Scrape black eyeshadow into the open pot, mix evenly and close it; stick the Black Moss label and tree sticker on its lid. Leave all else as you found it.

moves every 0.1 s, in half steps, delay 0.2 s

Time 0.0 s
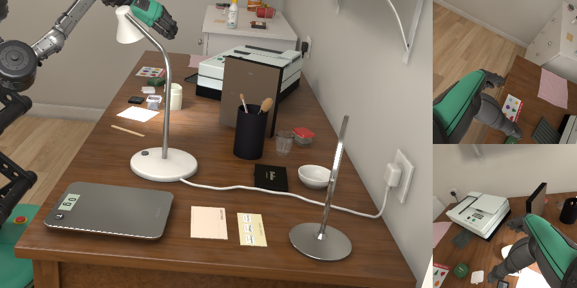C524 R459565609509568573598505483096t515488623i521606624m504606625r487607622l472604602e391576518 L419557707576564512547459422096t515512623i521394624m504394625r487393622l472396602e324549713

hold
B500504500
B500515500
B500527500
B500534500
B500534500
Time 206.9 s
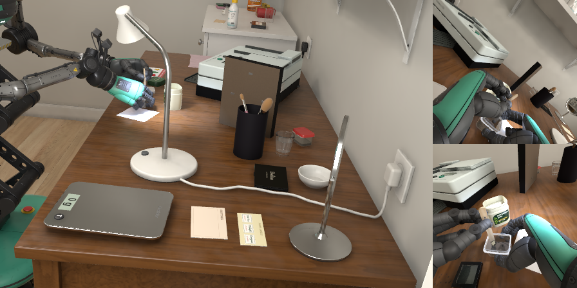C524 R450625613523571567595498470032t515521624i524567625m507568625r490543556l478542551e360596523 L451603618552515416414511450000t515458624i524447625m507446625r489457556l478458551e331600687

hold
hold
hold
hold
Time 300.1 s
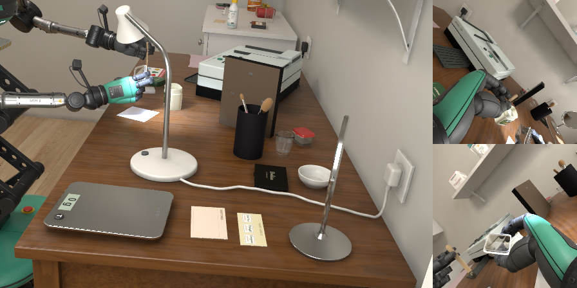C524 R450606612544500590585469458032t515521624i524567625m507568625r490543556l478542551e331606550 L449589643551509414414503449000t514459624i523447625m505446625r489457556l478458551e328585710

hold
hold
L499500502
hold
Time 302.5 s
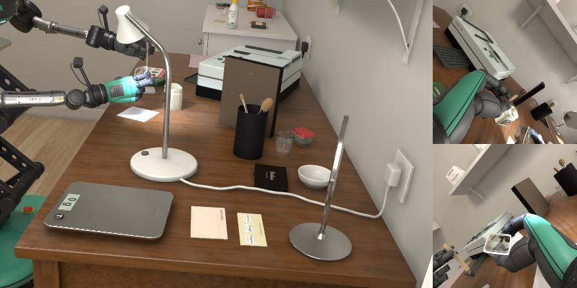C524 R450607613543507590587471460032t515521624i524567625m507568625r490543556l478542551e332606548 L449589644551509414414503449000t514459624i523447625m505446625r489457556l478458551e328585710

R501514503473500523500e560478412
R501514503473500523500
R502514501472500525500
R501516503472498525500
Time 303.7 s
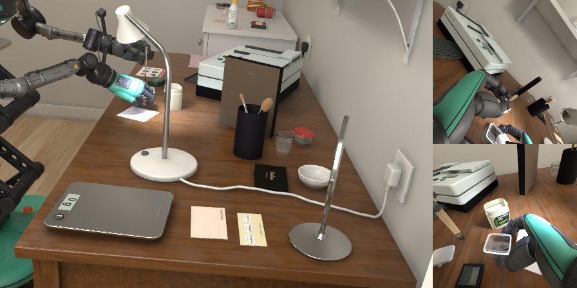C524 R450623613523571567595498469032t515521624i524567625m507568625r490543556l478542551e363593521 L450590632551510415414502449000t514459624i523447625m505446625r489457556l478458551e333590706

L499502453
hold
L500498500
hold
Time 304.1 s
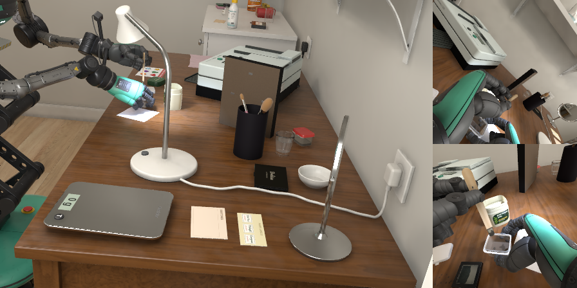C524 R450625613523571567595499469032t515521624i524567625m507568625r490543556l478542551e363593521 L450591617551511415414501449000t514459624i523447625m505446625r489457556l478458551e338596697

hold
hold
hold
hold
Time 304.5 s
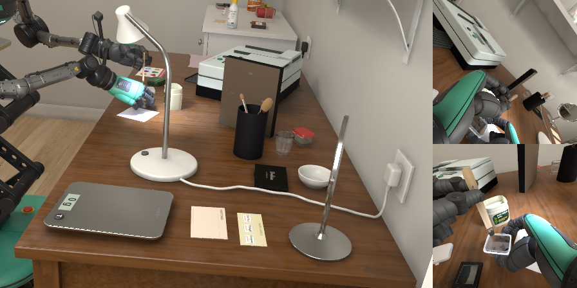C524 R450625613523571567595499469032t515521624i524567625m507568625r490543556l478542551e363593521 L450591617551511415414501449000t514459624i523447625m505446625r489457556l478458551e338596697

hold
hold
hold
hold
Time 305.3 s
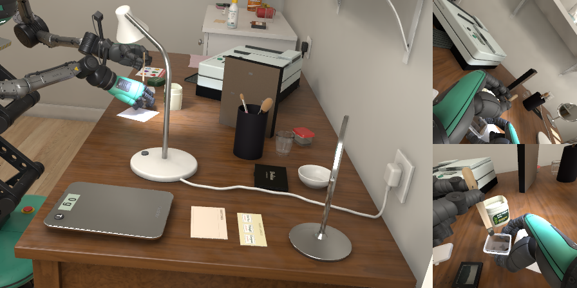C524 R450625613523571567595499469032t515521624i524567625m507568625r490543556l478542551e363593521 L450591617551511415414501449000t514459624i523447625m505446625r489457556l478458551e338596697

hold
hold
hold
hold
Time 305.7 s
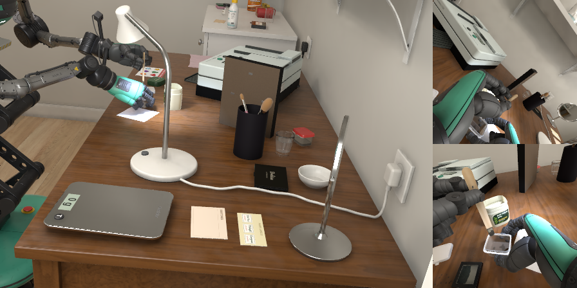C524 R450625613523571567595499469032t515521624i524567625m507568625r490543556l478542551e363593521 L450591617551511415414501449000t514459624i523447625m505446625r489457556l478458551e338596697

hold
hold
hold
hold
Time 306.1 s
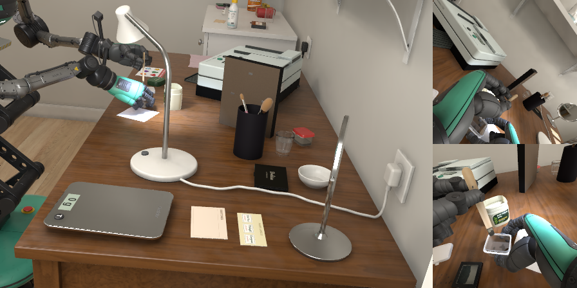C524 R450625613523571567595499469032t515521624i524567625m507568625r490543556l478542551e363593521 L450591617551511415414501449000t514459624i523447625m505446625r489457556l478458551e338596697

hold
hold
hold
hold
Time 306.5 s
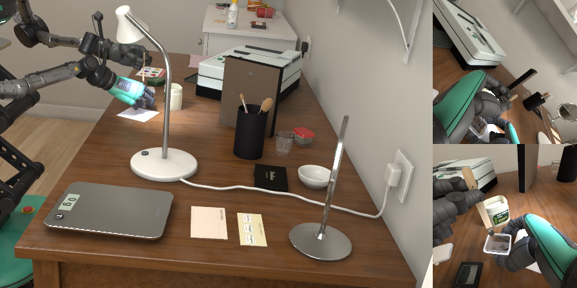C524 R450625613523571567595499469032t515521624i524567625m507568625r490543556l478542551e363593521 L450591617551511415414501449000t514459624i523447625m505446625r489457556l478458551e338596697

hold
hold
hold
hold
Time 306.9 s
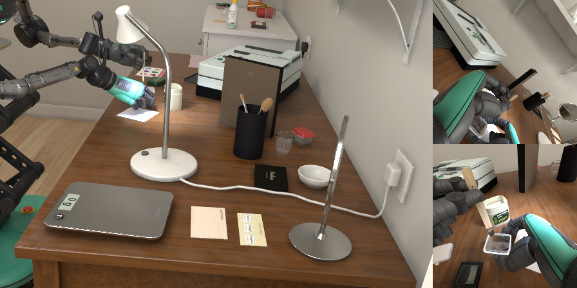C524 R450625613523571567595499469032t515521624i524567625m507568625r490543556l478542551e363593521 L450591617551511415414501449000t514459624i523447625m505446625r489457556l478458551e338596697

hold
hold
hold
hold
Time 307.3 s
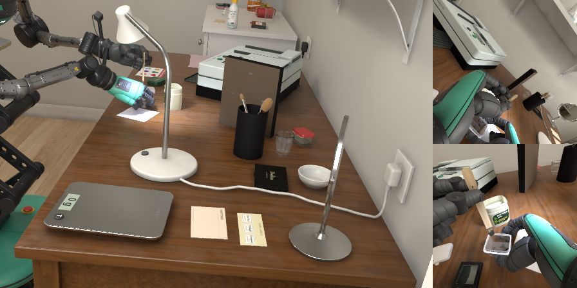C524 R450625613523571567595499469032t515521624i524567625m507568625r490543556l478542551e363593521 L450591617551511415414501449000t514459624i523447625m505446625r489457556l478458551e338596697

hold
hold
hold
hold
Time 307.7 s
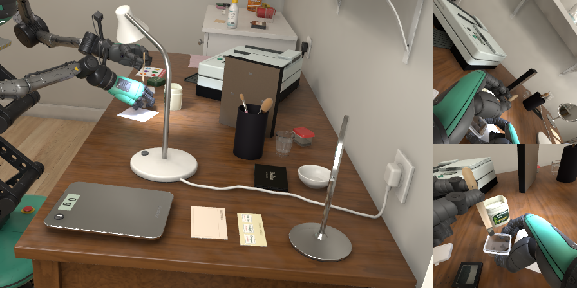C524 R450625613523571567595499469032t515521624i524567625m507568625r490543556l478542551e363593521 L450591617551511415414501449000t514459624i523447625m505446625r489457556l478458551e338596697

hold
hold
hold
hold
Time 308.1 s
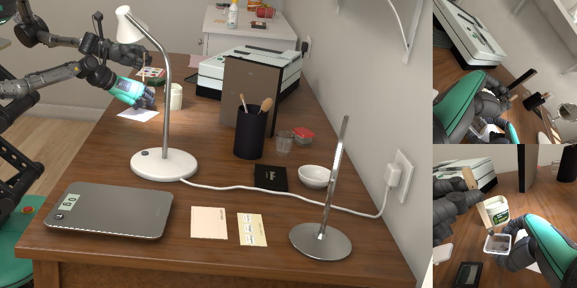C524 R450625613523571567595499469032t515521624i524567625m507568625r490543556l478542551e363593521 L450591617551511415414501449000t514459624i523447625m505446625r489457556l478458551e338596697

hold
hold
hold
hold
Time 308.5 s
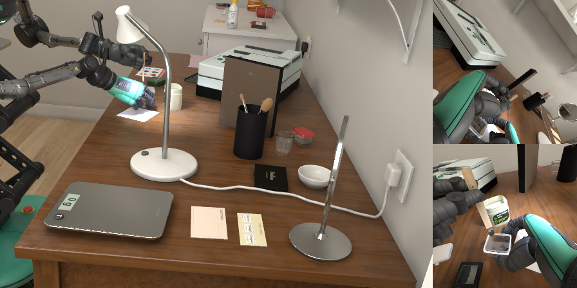C524 R450625613523571567595499469032t515521624i524567625m507568625r490543556l478542551e363593521 L450591617551511415414501449000t514459624i523447625m505446625r489457556l478458551e338596697

hold
hold
hold
hold
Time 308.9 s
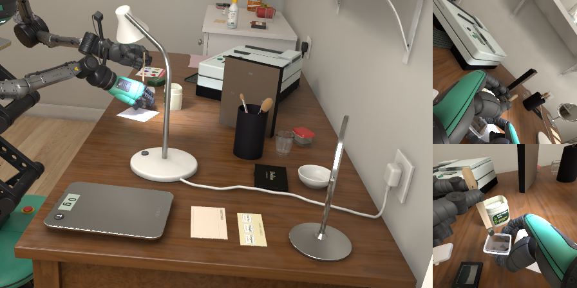C524 R450625613523571567595499469032t515521624i524567625m507568625r490543556l478542551e363593521 L450591617551511415414501449000t514459624i523447625m505446625r489457556l478458551e338596697

hold
Lt501484494i498509496m500509495
hold
hold
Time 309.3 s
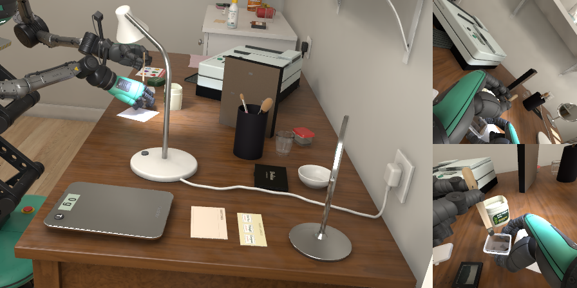C524 R450625613523571567595499469032t515521624i524567625m507568625r490543556l478542551e363593521 L450591617551511415414501449000t514459624i523447625m505446625r489457556l478458551e338596697

hold
hold
hold
hold
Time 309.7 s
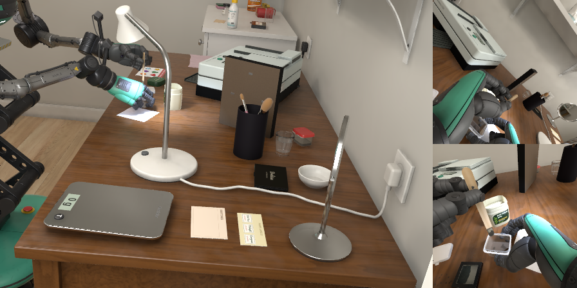C524 R450625613523571567595499469032t515521624i524567625m507568625r490543556l478542551e363593521 L450591617551511415414501449000t514459624i523447625m506447625r489457556l478458551e338596697

hold
hold
hold
hold
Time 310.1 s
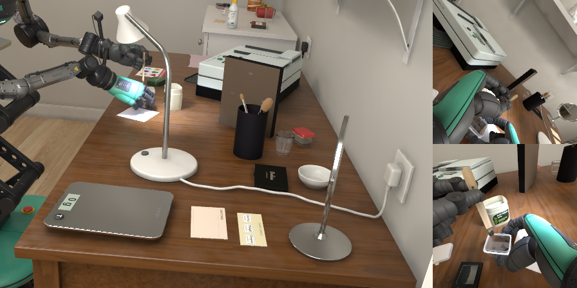C524 R450625613523571567595499469032t515521624i524567625m507568625r490543556l478542551e363593521 L450591617551511415414501449000t514459624i523447625m506447625r489457556l478458551e338596697

hold
hold
hold
hold
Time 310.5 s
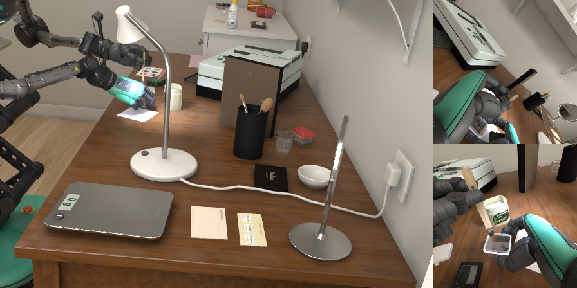C524 R450625613523571567595499469032t515521624i524567625m507568625r490543556l478542551e363593521 L450591617551511415414501449000t514459624i523447625m506447625r489457556l478458551e338596697

hold
L496522502500504500500
L492544507500506500500
L491550508
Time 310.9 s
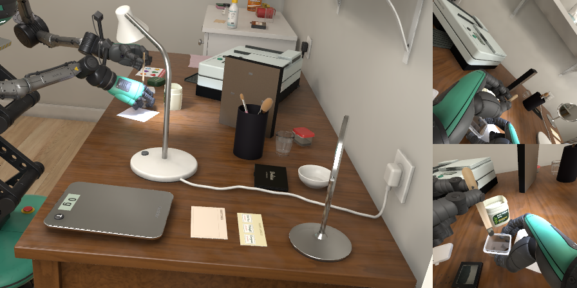C524 R450625613523571567595499469032t515521624i524567625m507568625r490543556l478542551e363593521 L450591617551511414414501449000t514459624i523447625m506447625r489457556l478458551e338596697

L491544508
L494526506
hold
L500500500i499508497m500508496
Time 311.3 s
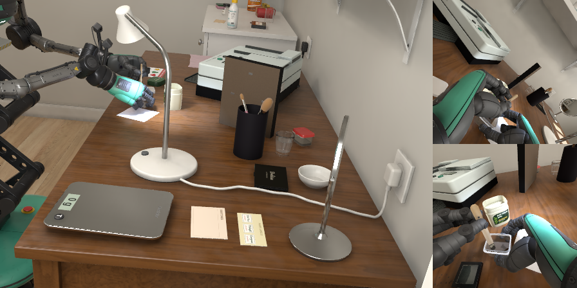C524 R450625613523571567595499469032t515521624i524567625m507568625r490543556l478542551e363593521 L448601619549511413413501451000t514459624i523447625m506447625r489457556l478458551e332597694

hold
hold
hold
L498504499503500502500
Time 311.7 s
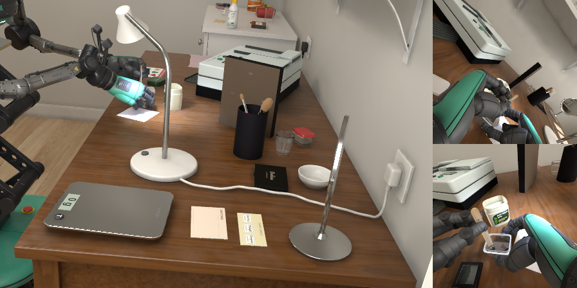C524 R450625613523571567595499469032t515521624i524567625m507568625r490543556l478542551e363593521 L448602619549511413413501451000t514459624i523447625m506447625r489457556l478458551e332598693

L498510499507500504500
L497510498504500505500
L496510495
L494506490499500502500
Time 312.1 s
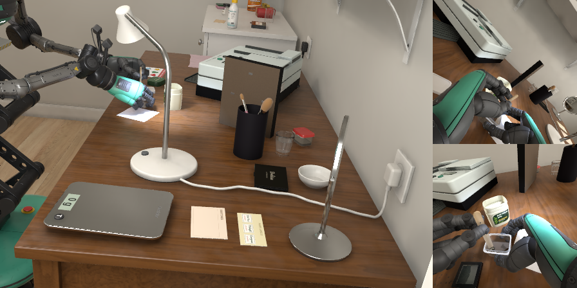C524 R450625613523571567595499469032t515521624i524567625m507568625r490543556l478542551e363593521 L448603619549514414413501451000t514459624i524447625m506447625r489457556l478458551e332597694

L494502487496500502500
L496502486495500501500
L499502486495500501500
L501500491
